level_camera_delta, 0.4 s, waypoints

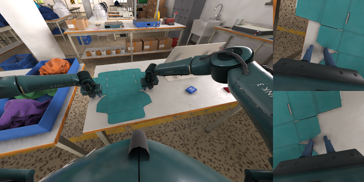R 84 472 500, -1 95 32, 98 -5 19, 36. L -279 472 422, -11 95 30, 97 4 23, 35. Base. Head 1 45. Camera 1287, 0 71 71, 100 0 0

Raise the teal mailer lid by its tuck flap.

R490502499499500500501 L510501505500500500501 B500500500 E500499
